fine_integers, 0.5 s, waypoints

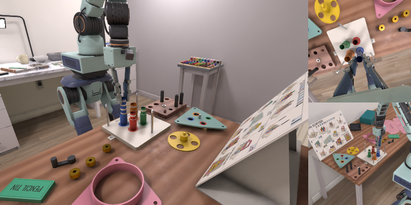R 421 -120 912, 0 0 -100, -6 -100 0, 22. Base. Camera 895 -495 1153, -59 70 -40, 76 65 2
42069,-11990,91184,31384,-907,-12,2229,0,0,0

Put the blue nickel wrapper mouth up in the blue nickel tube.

42007,-11971,87808,31387,-934,-12,2104,3,3,2
